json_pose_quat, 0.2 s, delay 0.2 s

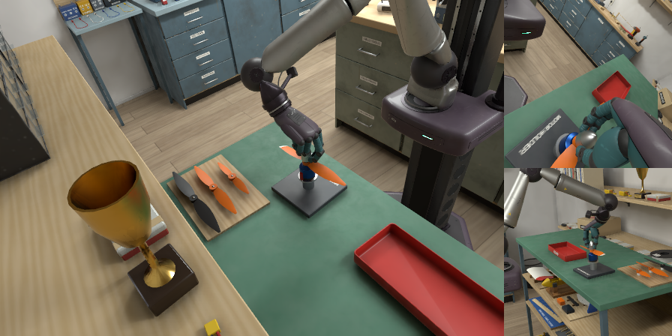R 499 -20 134, 0 -1 -100, -33 94 -1, 19, tips 16 29 124, 24 62 125, 6 64 125, -10 43 56, -22 42 51. Camera 904 517 711, -31 -68 -67, -83 53 -15
{"arm": {"position": [0.499, -0.020, 0.134], "rotation": [0.001, -0.167, 0.986, -0.004], "gripper": 0.019, "thumb": [0.016, 0.029, 0.124], "index": [0.024, 0.062, 0.125], "middle": [0.006, 0.064, 0.125], "ring": [-0.010, 0.043, 0.056], "little": [-0.022, 0.042, 0.051]}}

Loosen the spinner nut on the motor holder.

{"arm": {"position": [0.500, -0.020, 0.134], "rotation": [0.000, -0.141, 0.990, -0.002], "gripper": 0.032, "thumb": [0.015, 0.022, 0.124], "index": [0.025, 0.071, 0.125], "middle": [0.007, 0.070, 0.125], "ring": [-0.010, 0.041, 0.060], "little": [-0.022, 0.041, 0.054]}}
